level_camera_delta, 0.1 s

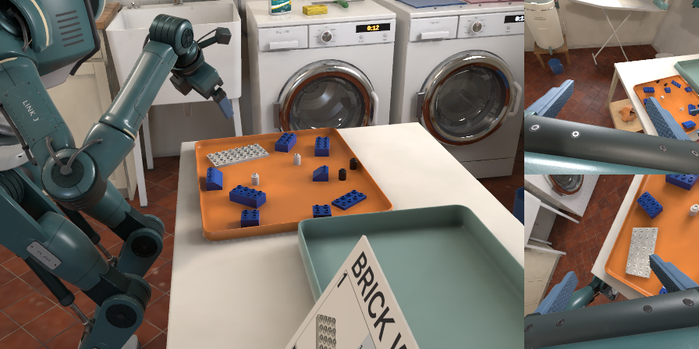R -129 357 1058, 18 77 61, 69 34 -64, 110. L -98 132 1437, 83 50 -26, -32 4 -95, 110. Base. Camera 510, -2 46 89, 100 5 0

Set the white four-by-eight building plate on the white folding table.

R514519515487511503500 L500500500500500500500 B500500500
